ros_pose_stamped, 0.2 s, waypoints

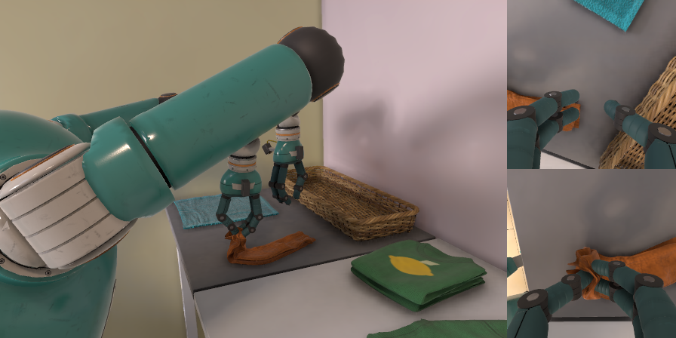R 439 55 842, -4 14 -99, 96 -28 -8, 0, tips 0 -7 144, 12 7 145, -12 8 145. L 621 101 870, 0 0 -100, 98 19 0, 27, tips 0 23 146, 12 -22 147, -12 -21 147. Base. Camera 52 -648 1181, 51 82 -24, 84 -54 -6
right_pose: {position: {x: 0.4389, y: 0.0552, z: 0.8416}, orientation: {x: -0.801, y: -0.594, z: -0.024, w: 0.069}}
right_gripper: {position: 0.0000}
right_thumb: {thumb_x: 0.0000, thumb_y: -0.0073, thumb_z: 0.1436}
right_index: {index_x: 0.0115, index_y: 0.0073, index_z: 0.1447}
right_middle: {middle_x: -0.0115, middle_y: 0.0079, middle_z: 0.1448}
left_pose: {position: {x: 0.6206, y: 0.1005, z: 0.8699}, orientation: {x: 0.638, y: 0.770, z: 0.002, w: 0.000}}
left_gripper: {position: 0.0274}
left_thumb: {thumb_x: 0.0000, thumb_y: 0.0230, thumb_z: 0.1456}
left_index: {index_x: 0.0115, index_y: -0.0216, index_z: 0.1465}
left_middle: {middle_x: -0.0115, middle_y: -0.0213, middle_z: 0.1466}
base: {forward: 0.0000, left: 0.0000, turn_left: 0.000}

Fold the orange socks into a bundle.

right_pose: {position: {x: 0.4812, y: 0.0314, z: 0.8229}, orientation: {x: -0.710, y: -0.697, z: -0.032, w: 0.095}}
right_thumb: {thumb_x: 0.0000, thumb_y: 0.0108, thumb_z: 0.1335}
right_index: {index_x: 0.0115, index_y: -0.0060, index_z: 0.1388}
right_middle: {middle_x: -0.0115, middle_y: -0.0065, middle_z: 0.1381}
left_pose: {position: {x: 0.6202, y: 0.0999, z: 0.8691}, orientation: {x: 0.637, y: 0.771, z: 0.000, w: -0.003}}
left_gripper: {position: 0.0271}
left_thumb: {thumb_x: 0.0000, thumb_y: 0.0228, thumb_z: 0.1459}
left_index: {index_x: 0.0115, index_y: -0.0216, index_z: 0.1467}
left_middle: {middle_x: -0.0115, middle_y: -0.0216, middle_z: 0.1468}
base: {forward: -0.0003, left: 0.0000, turn_left: 0.000}
